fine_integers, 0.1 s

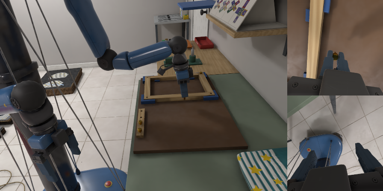R 278 -245 107, 15 0 -99, 0 -100 0, 94. L 520 278 84, 11 4 -99, 33 -95 0, 14. Base. Camera 689 -564 555, -35 80 -48, 93 36 -9
27815,-24468,10704,-31313,36,-2402,9400,52036,27777,8356,-30735,-5148,-1804,1358,0,0,0

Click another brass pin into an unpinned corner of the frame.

27816,-24458,10702,-31316,37,-2394,9400,55862,31337,8434,-30700,-5139,-1886,0,-6,-11,-2
